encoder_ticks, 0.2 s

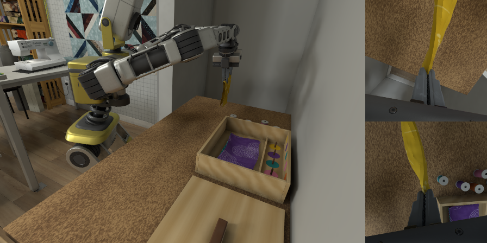R joints 114 -2 -97 58 -67 84 -14, 510 80 1017, 13 17 -98, 95 -29 8, 2. L joints 120 33 -116 60 115 -91 -84, 566 268 1015, 7 -2 -100, -95 29 -7, 2. Torso joints 312. Base. Camera 316 -823 1241, 1 90 -44, 100 2 5
3342,2026,942,2709,1282,3001,1890,2,3411,2418,733,2731,3355,1011,1092,2,312,0,0,2048

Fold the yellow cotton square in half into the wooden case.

3342,2028,942,2711,1281,3001,1889,1,3411,2417,733,2730,3355,1011,1093,1,312,0,0,2025
